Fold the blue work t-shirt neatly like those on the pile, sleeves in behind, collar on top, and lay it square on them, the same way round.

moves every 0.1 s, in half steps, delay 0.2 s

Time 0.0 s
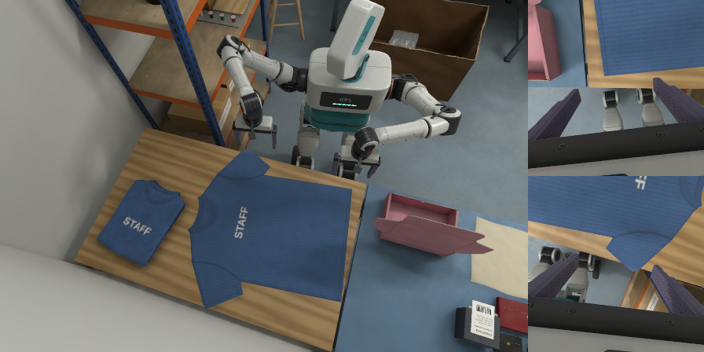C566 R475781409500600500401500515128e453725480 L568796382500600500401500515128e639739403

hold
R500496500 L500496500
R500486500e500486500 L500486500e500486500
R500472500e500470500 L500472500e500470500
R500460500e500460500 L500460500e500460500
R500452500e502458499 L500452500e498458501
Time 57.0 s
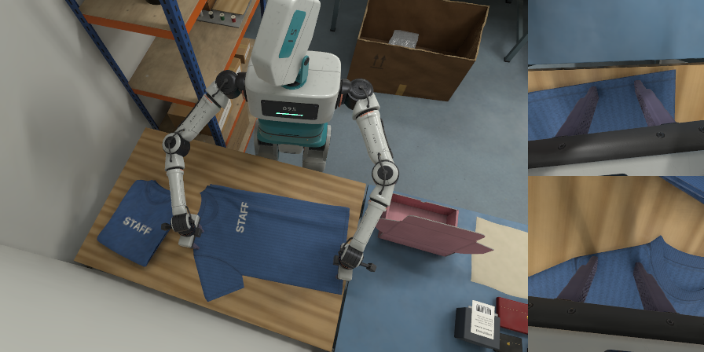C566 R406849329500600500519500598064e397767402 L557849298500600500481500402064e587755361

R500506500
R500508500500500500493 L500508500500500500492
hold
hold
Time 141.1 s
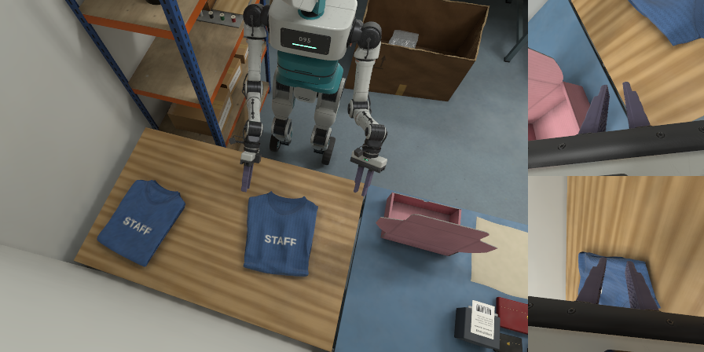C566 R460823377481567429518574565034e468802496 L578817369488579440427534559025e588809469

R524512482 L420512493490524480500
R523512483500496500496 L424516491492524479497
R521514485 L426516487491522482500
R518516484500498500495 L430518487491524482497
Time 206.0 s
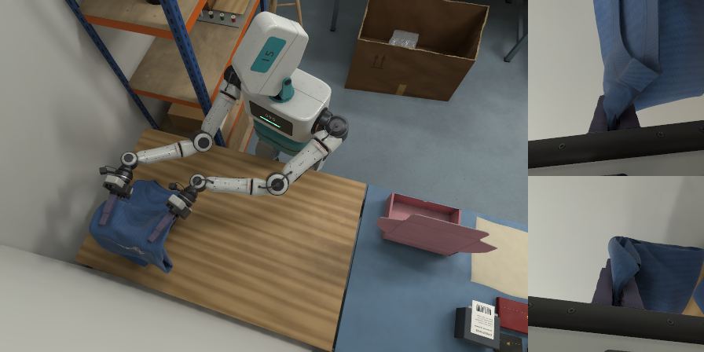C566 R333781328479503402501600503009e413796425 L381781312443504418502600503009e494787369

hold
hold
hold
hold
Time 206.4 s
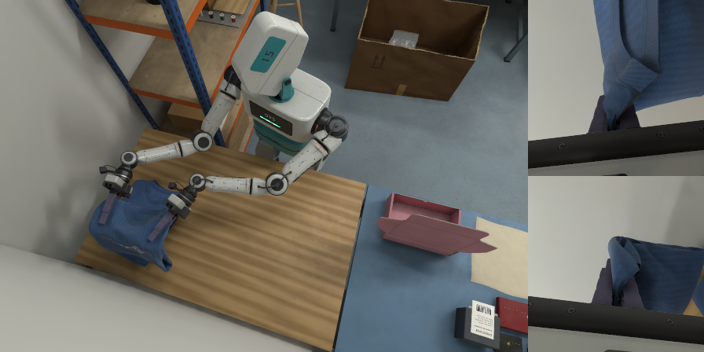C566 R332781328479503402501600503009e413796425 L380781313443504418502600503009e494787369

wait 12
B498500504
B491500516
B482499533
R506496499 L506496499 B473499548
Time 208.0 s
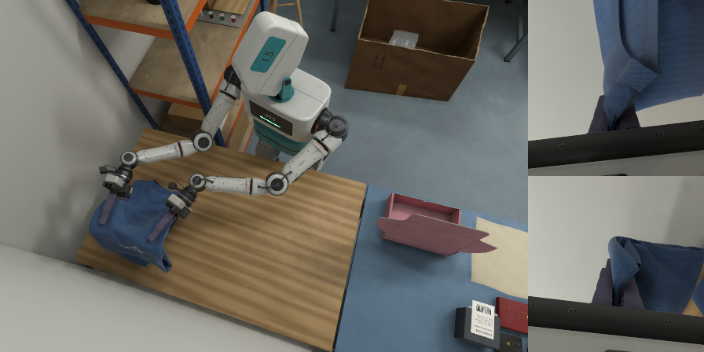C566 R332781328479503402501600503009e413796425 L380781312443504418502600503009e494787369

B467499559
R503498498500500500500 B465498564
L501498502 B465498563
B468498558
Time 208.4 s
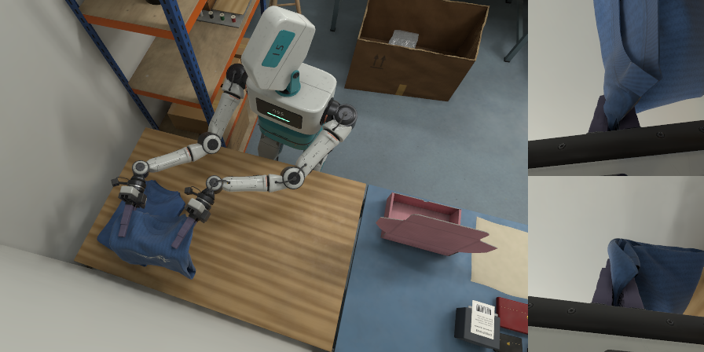C566 R359781314493503400501600503009e424796421 L408781305455504411502600503009e513787377

B474499548
R498500501 B483499533
R496502500 L497502499 B492499516
R494502501 L493502500 B499500498
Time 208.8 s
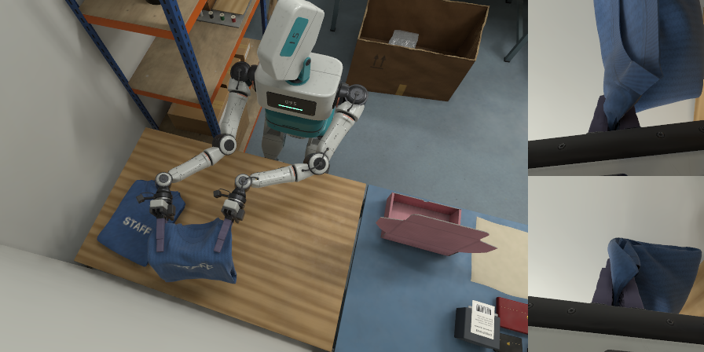C566 R394781301511503401500600503009e440796419 L445781302471503404501600503009e535787390

B502500481
B502500466
R496500505 L498498504 B501500453
L498498504 B501500442
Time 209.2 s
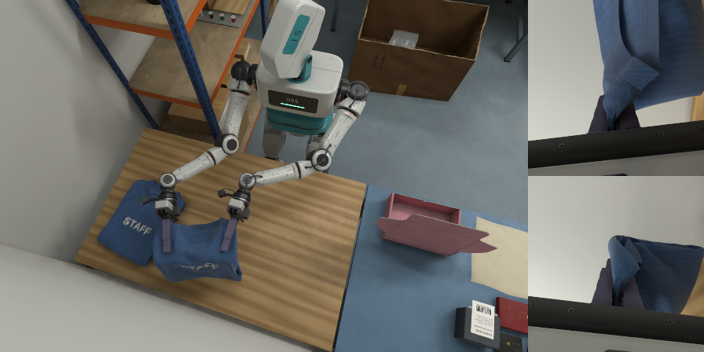C566 R395781303511504401500600504009e440796421 L445781303471504404501600503009e535787393

R497500502 L497500502 B502500434
R498500501 B502500431
B502500433
B502500438
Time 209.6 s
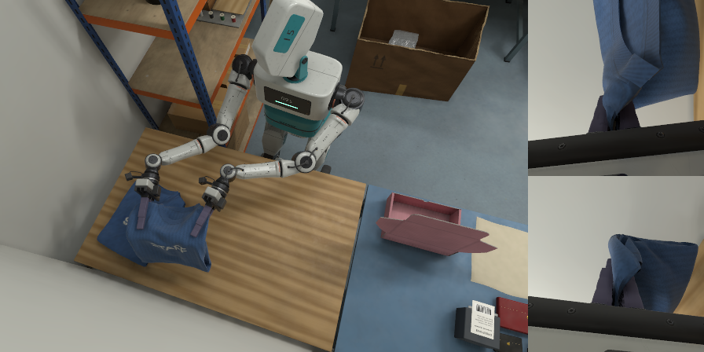C566 R365781327494504400501600504009e430796435 L414781319456504410502600503009e518787391

R502498499500502500500 B501500447
B501500459
L503498498 B501500473
R502500496 B501500488
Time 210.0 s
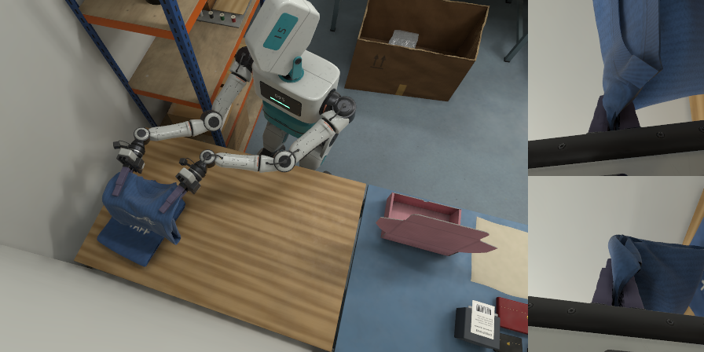C566 R337781359475504403501600503009e422797452 L384781341440504420502600503009e500787393

R503500493 L504500495 B509500498
B523500501
B537500500
R496506498500498500500 B542500499
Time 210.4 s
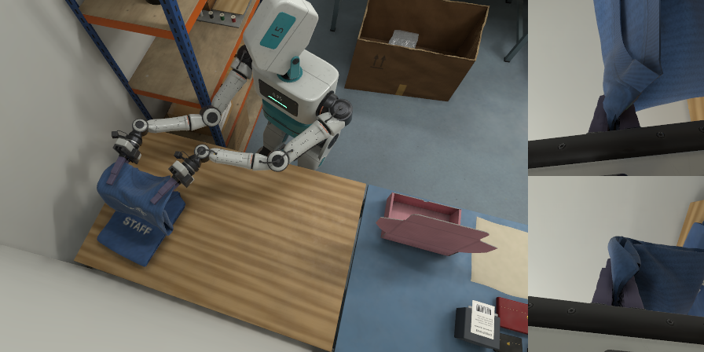C566 R331781367470503405501600503009e420797456 L377781347435503424502600502009e495787393

B538500499
B524500500
hold
hold
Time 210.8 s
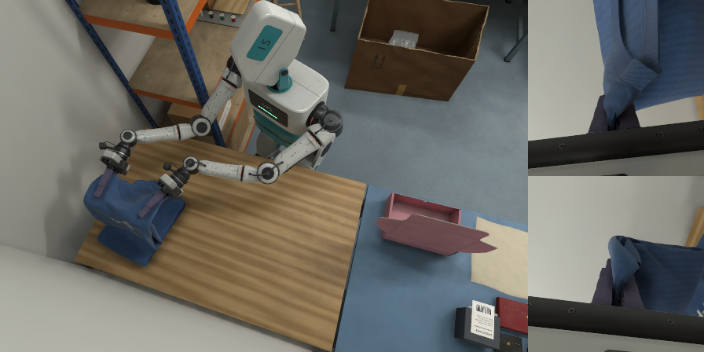C566 R320782354470504405501600504009e409796444 L366782334435504424503600503009e484787380

hold
hold
hold
hold
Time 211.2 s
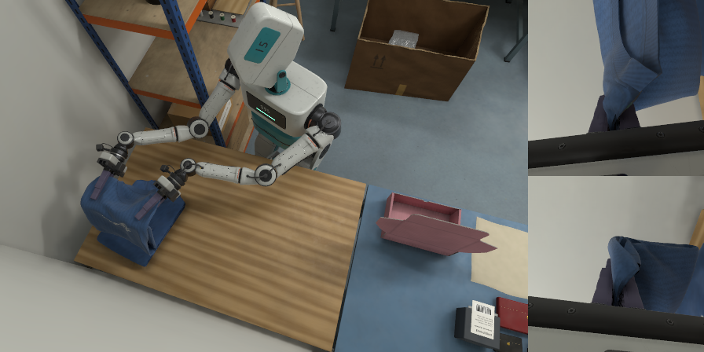C566 R319781353470503405501600503009e407796442 L365781333435503424502600503009e483787378

hold
R500500500 L500500500
hold
hold
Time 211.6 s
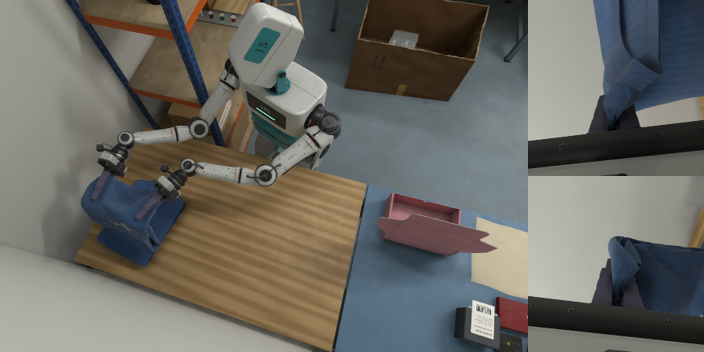C566 R319781353470504405501600503009e407796442 L365781333435504424502600503009e483787378

hold
hold
hold
hold
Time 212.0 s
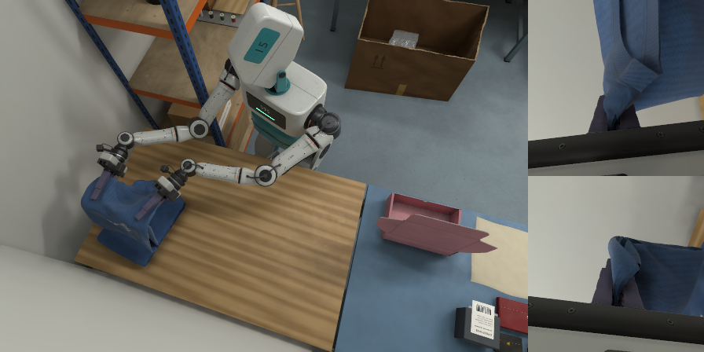C566 R319781352470504405501600503009e407796442 L365781333435504424502600503009e483787378

hold
hold
hold
hold
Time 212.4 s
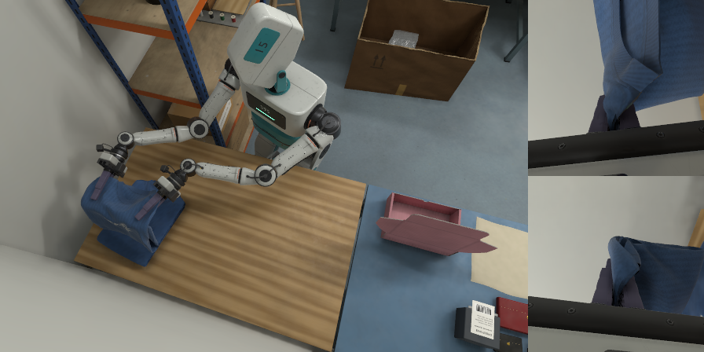C566 R319781352470504405501600503009e407796442 L365781333435504424502600503009e483787378

hold
hold
hold
R491504508500508500500 L488504496500508500500
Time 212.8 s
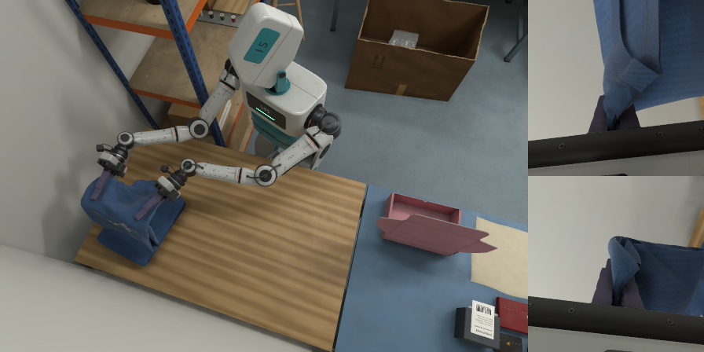C566 R319781352470504405501600503009e407796442 L365781333435504424502600503009e483787378

R483510515500514500500 L475510494500514500500
R480520513500510500500 L474518495500510500500
R478524507498504501500 L475524501
R482530504 L480530505
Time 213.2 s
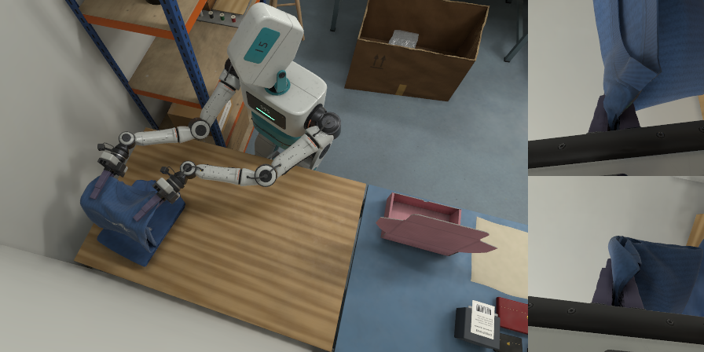C566 R317782354466504406501600504009e409798442 L362782332432504427502600503009e483787378

R489534505 L487534506
R495534503 L495536503
R500532504502500499500 L500532504e501502502
R509524518507500496500 L511522517504500495500e511504484
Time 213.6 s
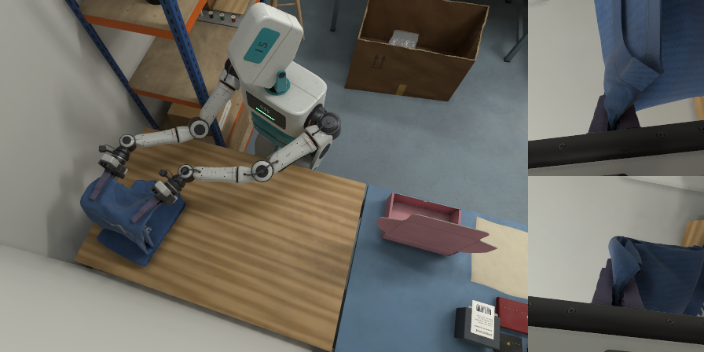C566 R313788355464503407501600503009e407799444 L358788332430504428503600503009e480787383

R517514534513500494500 L518512533511500488500e516508476
R527510547521500492500 L525512548517500485500e517510478
R530514556524500490500 L529514555517500482500
R530522559522500491500 L532522558519500481500
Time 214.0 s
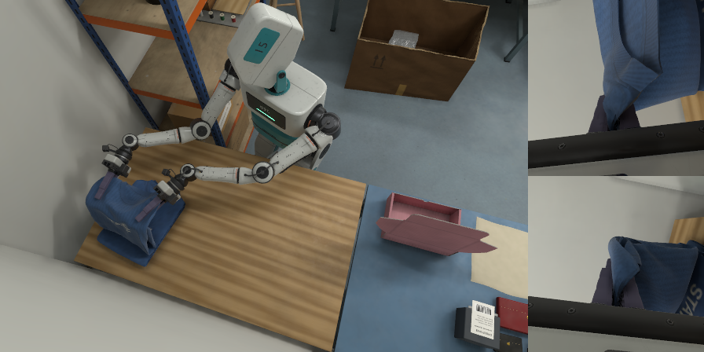C566 R315794359464509407503600509009e409804444 L360794336431509429506600507009e482788381

R532530558522498491500 L532530558517500482500
R530536556522498491500 L529538557515500483500
R529542555521500492500 L529544555515498483500
R528552553519500493500 L527552554515498486500
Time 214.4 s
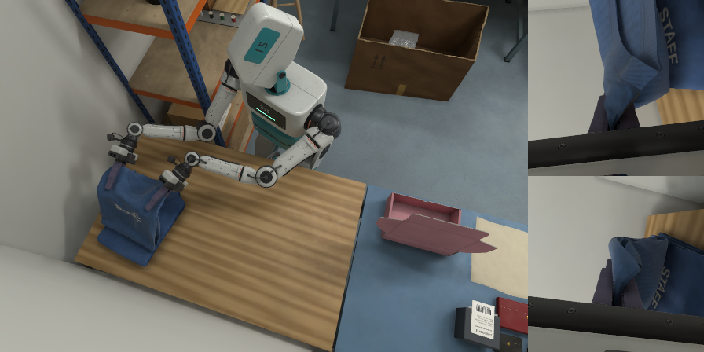C566 R321798371464525410509597523009e413810446 L365798348432525431517597518009e484791378

R527562551515498493500 L526560552511500488500
R524568546510498496500e525534517 L524568546508500490500
R521572541505500497500 L521570541506500494500
R517570534 L517568534502500499500
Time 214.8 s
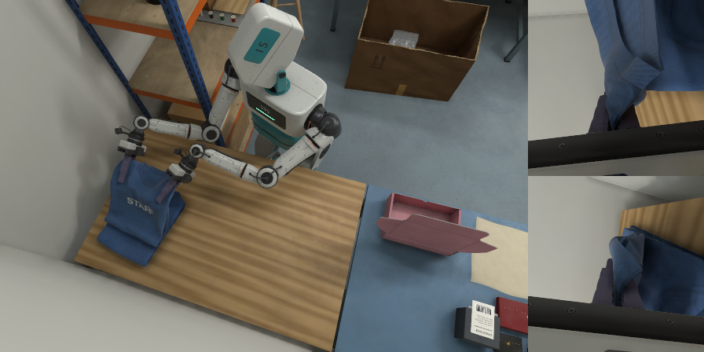C566 R328810384467541415515591538009e417816449 L372810361436540435528591529009e485796381

R514566527498500501500 L513566525498500501500
R509558518495500503500 L509558518498500504500
R505548511494500501500 L507550512496500505500
R504538507494500501500 L504538507495500503500e507514503
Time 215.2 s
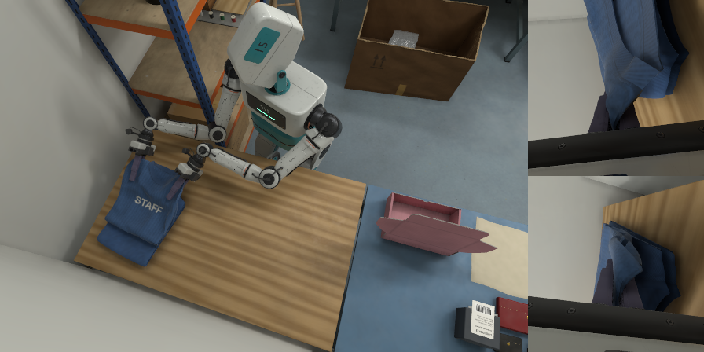C566 R332825392467542415515591539009e424824454 L376825369437542435529591530009e488804384

R502526503 L501526502497500502500
R500514500498500501500 L500512500
R500504500
hold
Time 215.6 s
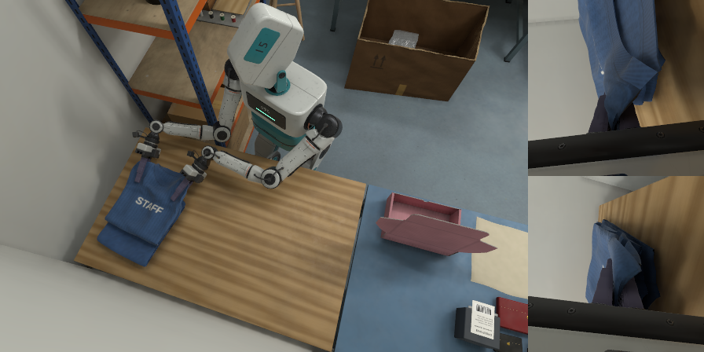C566 R332834394466538414513593535009e428829457 L377834370436537433526593527009e489808385

hold
hold
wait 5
R499502494 L499502494500500500500
R494502487 L495504489
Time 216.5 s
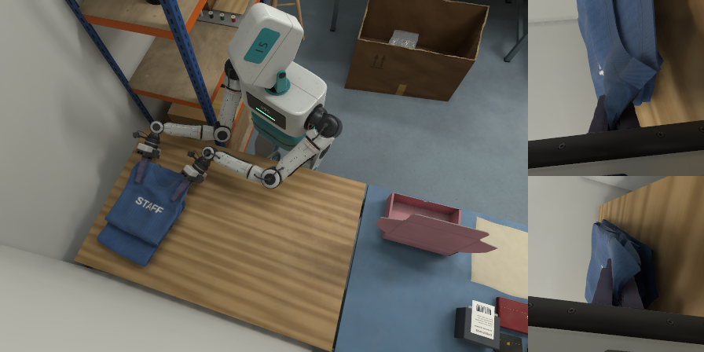C566 R332834394466537414513593535009e428829457 L377834371435537433526593527009e489809385

R492502484 L492504484
R489502483499500498500 L491502482500500500500
R490504480 L490502480
R490504480 L489504479
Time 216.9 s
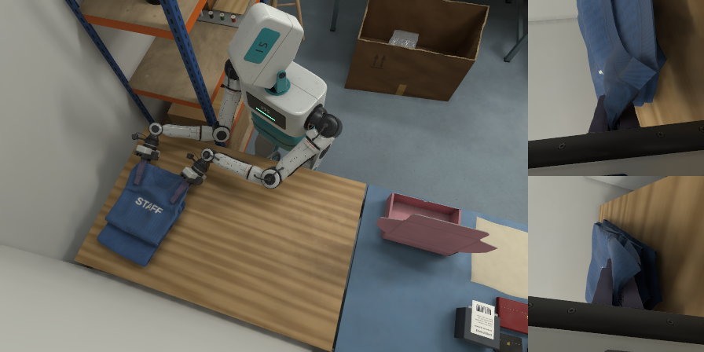C566 R331834391466537413513593535009e427828456 L376834368435537433526593527009e489808385

R490502480 L490504480500500500500
R491504482500500500500 L491504482
R492504484 L492502484
R492502486 L493502485500500500500
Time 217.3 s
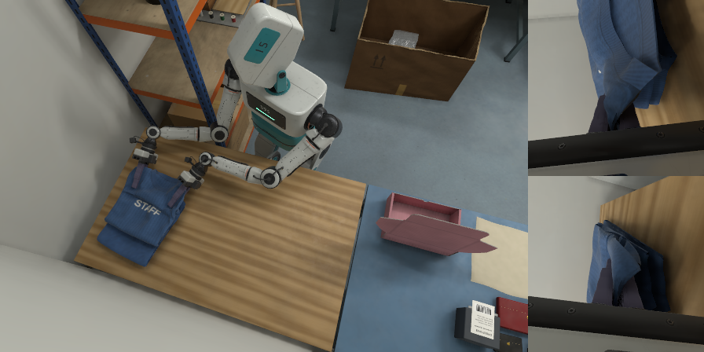C566 R329835386467537413514593534009e425826455 L374835364435536433525593526009e489807385

R495502492500500500500
hold
hold
hold
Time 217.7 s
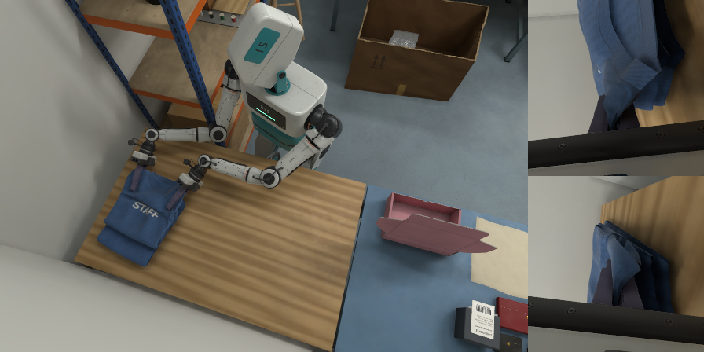C566 R328835384467536413513593534009e423825454 L373835361435536433525593526009e488807385

hold
L499504498
R500504500
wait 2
R499502498
hold
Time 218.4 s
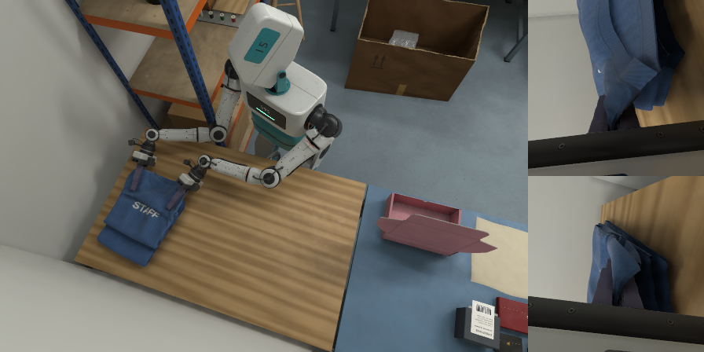C566 R328835384467536413513593533009e423825455 L373835361435536433525593526009e488807385

R501494502 L502496503
R504482510 L504484510499502498500
R506464513498500501500 L506464513
R505442511495500503500e503490489 L505440511497500502500
R503424508490500504500 L505424508493500507500
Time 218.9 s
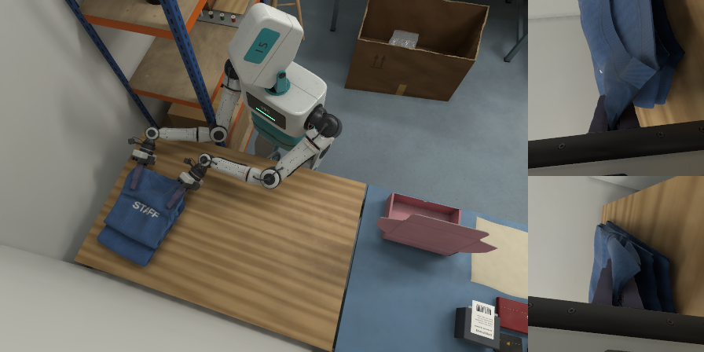C566 R329833386466536413513593534009e424825454 L373833363435536433525593525009e489807384

R504412507486500504500 L504412507489500512500
R505406508483500506500 L504408510487500513500
R507404512479500508500 L506404513485500514500e493474485
R508406516478500509500 L508408516483500515500
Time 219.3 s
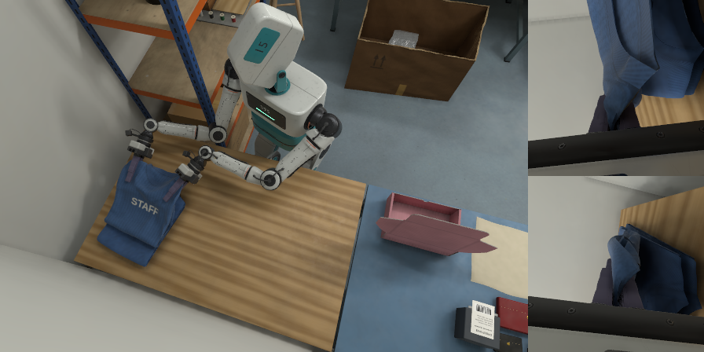C566 R330816388465528410510596526009e424823452 L374816365432527431519596519009e489803381

R509412518478500509500 L509414518482498516500
R509422518479500508500 L509422518485498517500
R508434516483500506500 L508432516487500513500
R507446512488498503500e496488490 L507446512491500508500
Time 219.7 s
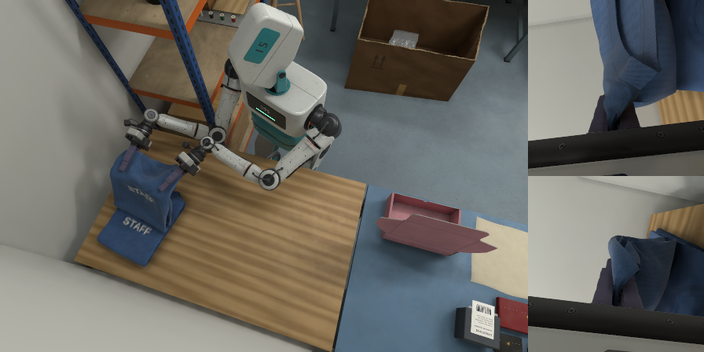C566 R331796391464511408504599511009e423821450 L376796368431511429508599508008e487799379

R505460508494498501500e494486490 L505458508
R501474506 L501474506
hold
R500496500
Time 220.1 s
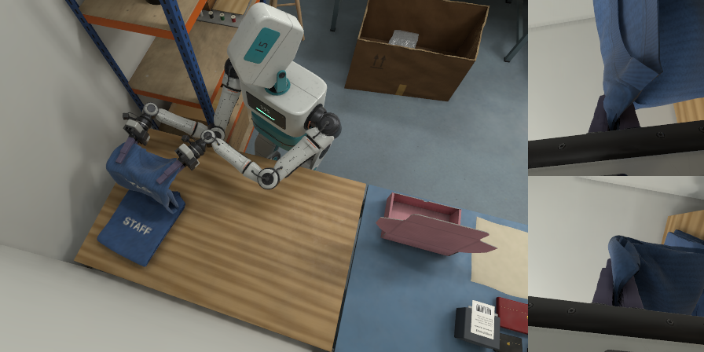C566 R333785394464504407502600504009e422819448 L377785371430505428504600503008e486796378

hold
hold
R500500500
hold
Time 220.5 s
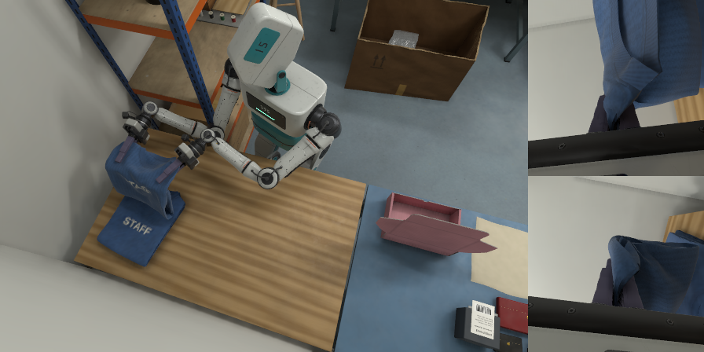C566 R333784394464504407502600504009e422818448 L377785371430505428504600503008e486795379

L503498501
hold
L500498500
hold
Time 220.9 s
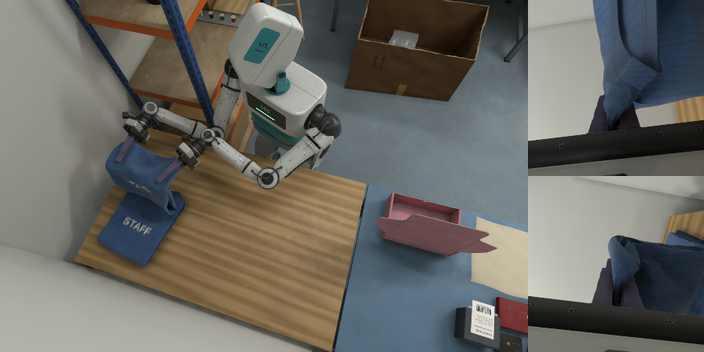C566 R333784394464504407502600504009e422819448 L378785371430505428504600503008e486795378

hold
hold
hold
hold
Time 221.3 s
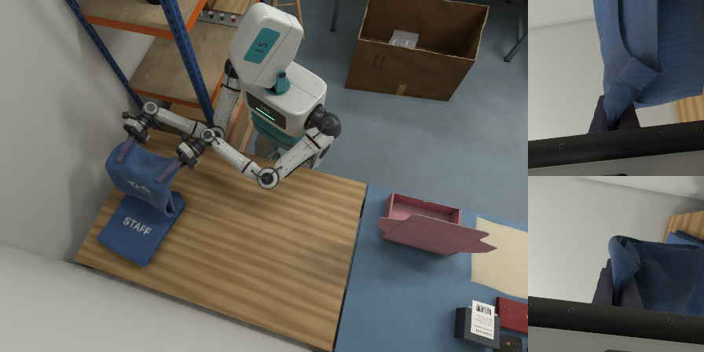C566 R333785394464504407502600504009e422819448 L378785371430505428504600503008e486795379

hold
hold
hold
hold
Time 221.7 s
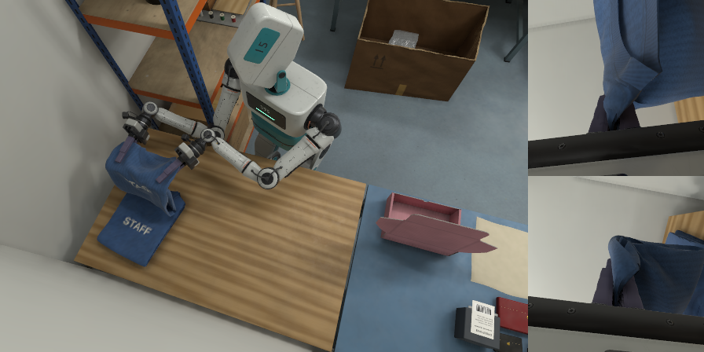C566 R333785394464504407502600504009e422819448 L378784371430505428504600503008e486795379

hold
hold
hold
hold
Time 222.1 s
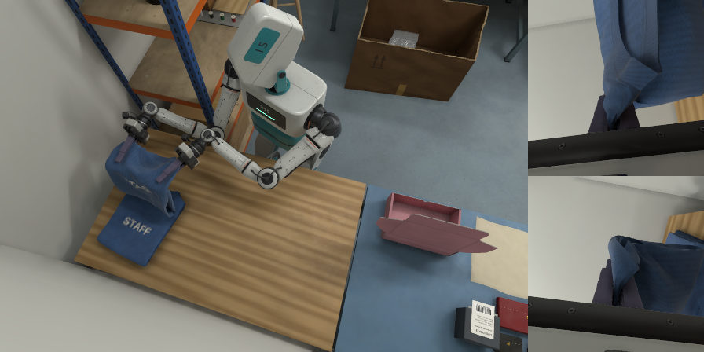C566 R333785394464504407502600504009e422819448 L378784371430505428504600503008e486795379

hold
R507496515497502502500 L507496515498500504500
R515496528 L515496528
R519498535 L518498536
R511502521 L510502520
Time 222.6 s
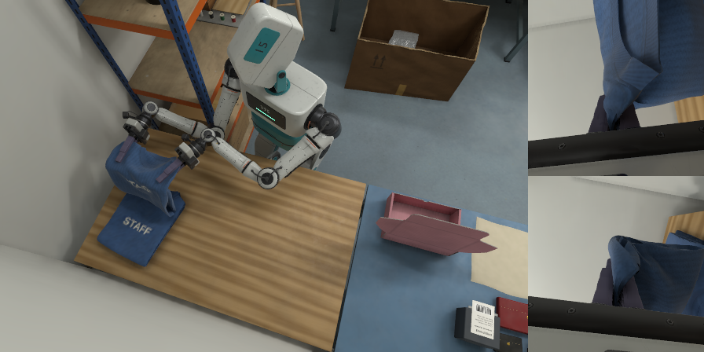C566 R333784395464504407501600504009e422819448 L378784372430504428503600503008e486796379

R473508453 L474508450498502501500e507490481
R434512376 L436512375498506501500e514478465
R422512344 L422512344500508500500e510470468
R431496364 L431496364500508500500e499462479
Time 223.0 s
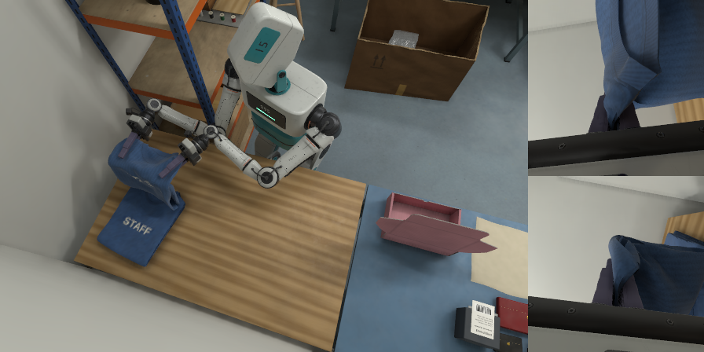C566 R333785396464503407501600503009e423820449 L378785373430503429502600502009e486796379

R442482388 L441480386500508500500
R445478397 L446478395500506500500
R469550439508502497500 L469550439504504495500
R500650500517502494500 L502648499513504487500
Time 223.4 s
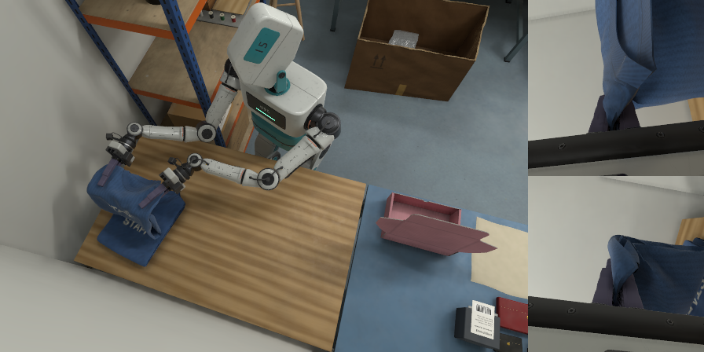C566 R320785368464503407501600503009e412805444 L364785346427503431502600502008e486788375

R520690539524500492500 L522688538517500482500
R526668550527500490500e531562523 L526670550520496478500e508554524
R521608541526500489500 L520610544518496479500
R514552527522500491500 L514552527514496482500
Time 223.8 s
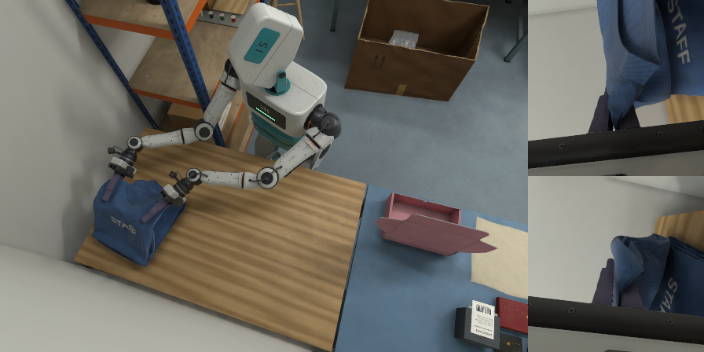C566 R316805360464513408504599512009e412809447 L360804337426513434509599509008e486795379

R511518517516500495500 L511520517512496485500
R508508514510500496500 L508506514507496493500
R505504508 L504502510505496497500
hold
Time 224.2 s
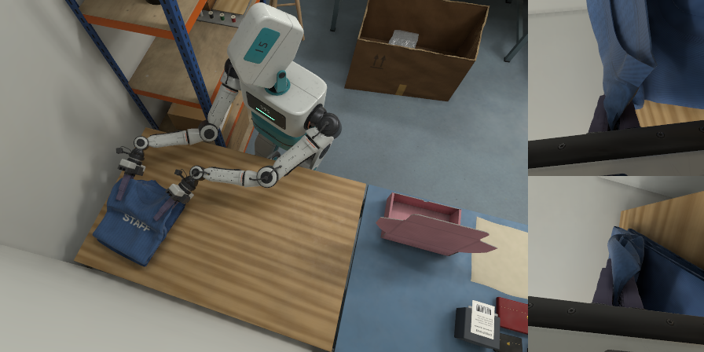C566 R320825369465531412511595529009e415815449 L365825346432531434523595522008e485798382

hold
hold
hold
hold
R498496501
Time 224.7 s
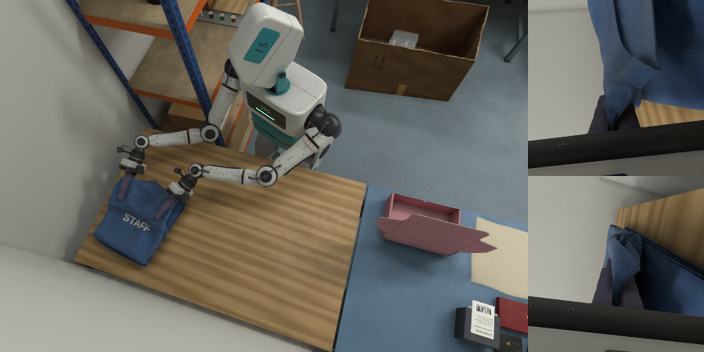C566 R320825370465533412512594531008e415815449 L365825347433533434523594524008e485798383

hold
hold
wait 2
R503506505502500499500 L504506507
R507512512 L507510512501500497500
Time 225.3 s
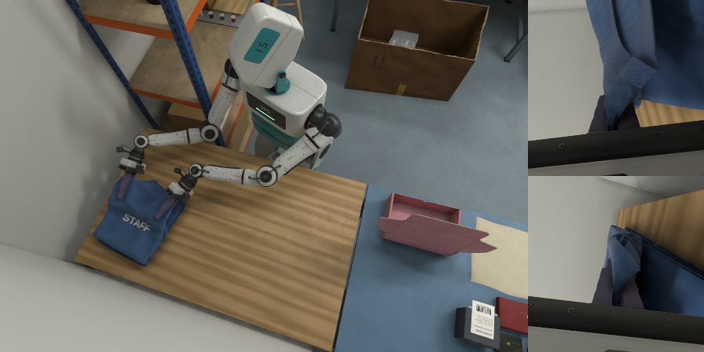C566 R320825370465533412512594531008e415815449 L365825347433533434523594524008e485798383

R510518515503500498500 L508516514
R510522515 L507520515502498496500
R507524512503500498500 L508524514
R505526511503500498500 L507526512502498496500
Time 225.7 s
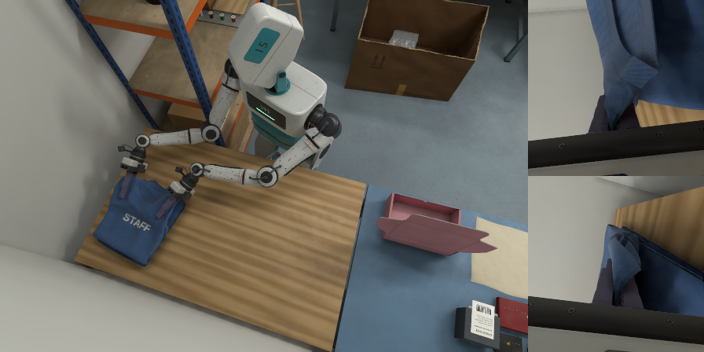C566 R322827372466534413512594532008e416817450 L366827349433534434524594524008e485800383

R504526510503498498500 L505524508
R503522505503500498500 L501522506503500498500
R501512502 L500514504503500498500
hold
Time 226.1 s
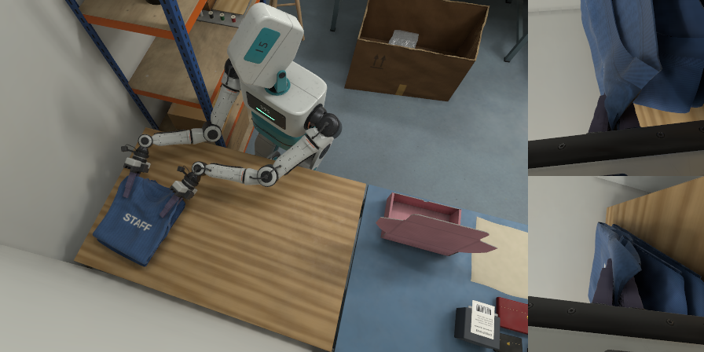C566 R323833375466537413513593534008e418819451 L368833351435536433525593525008e485802385

R500502500
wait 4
R500502500
hold
hold
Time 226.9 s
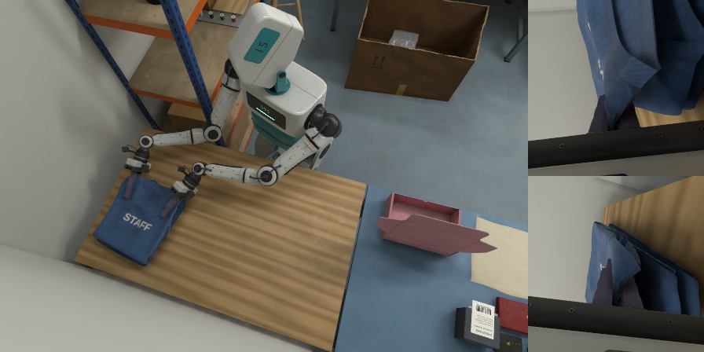C566 R323834375466537414514593535008e418819452 L368834352435537433526593526008e485802385

hold
R500494500502498499520 L500494500502500499519
R501486502502498499534 L500488500502500499533
R500484500 L499486498
R502486499 L500488500
R501490502 L501492502
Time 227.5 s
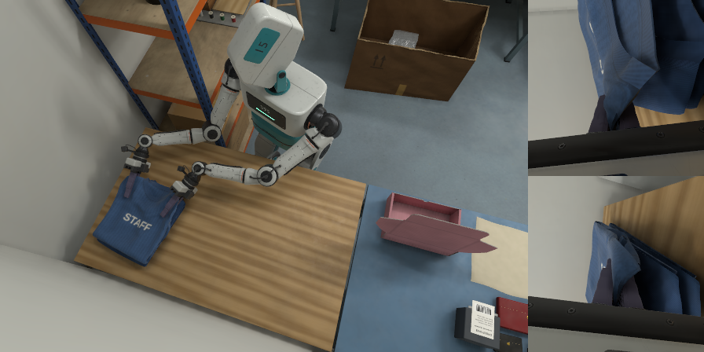C566 R323833375467538414514593535017e417819452 L368833352435537434526593527008e485802385

R503496508 L506496506
R507500519 L516498514501500497500
R513500532503500498500 L525500525502500496500
R518500543 L532502532505500497500
